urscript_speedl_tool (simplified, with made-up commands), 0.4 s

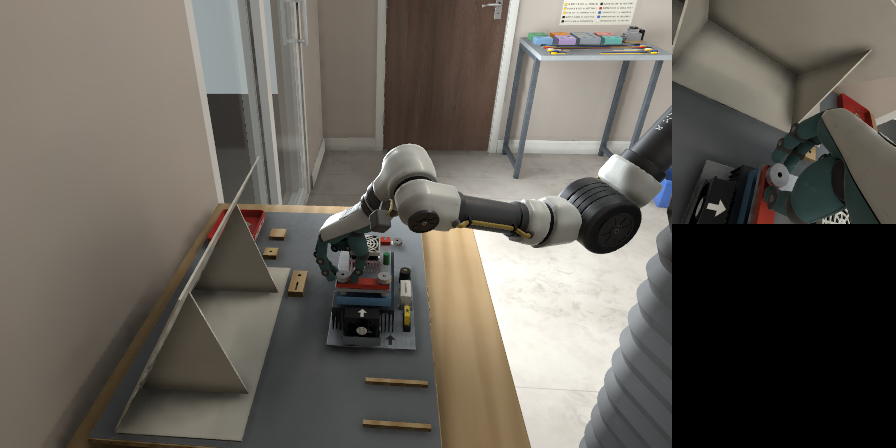R 0 514 682, 1 100 0, -95 1 31, 23, tips 15 27 124, 24 66 126, 6 65 125, -10 41 61, -22 40 55. Base. Camera 1466, -1 52 85, 100 2 0

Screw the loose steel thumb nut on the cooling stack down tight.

speedl(in_tool([-0.001, 0.002, 0.000, 0.02, -0.01, -1.93]), a=5)
rq_move(193)
set_thumb([0.000, 0.000, 0.000])
set_index([0.000, 0.000, 0.000])
set_middle([0.000, 0.000, 0.000])
set_ring([0.000, -0.001, 0.003])
set_little([-0.001, 0.001, 0.003])
set_base([0.000, 0.000, 0.000])
